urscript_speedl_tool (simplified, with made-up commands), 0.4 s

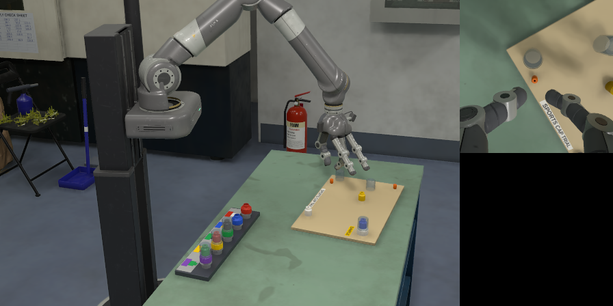R 320 809 1921, 1 100 -2, 56 -2 -83, 24, tips 0 -25 175, 30 124 157, 0 22 178, -30 125 157. Base. Camera 1718, -1 37 93, 100 3 0

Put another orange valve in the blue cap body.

speedl(in_tool([0.000, -0.001, 0.041, 0.00, 0.00, 0.00]), a=5)
rq_move(214)
set_thumb([0.000, 0.000, 0.000])
set_index([0.000, 0.000, 0.000])
set_middle([0.000, 0.000, 0.000])
set_ring([0.000, 0.000, 0.000])
set_base([0.000, 0.000, 0.000])
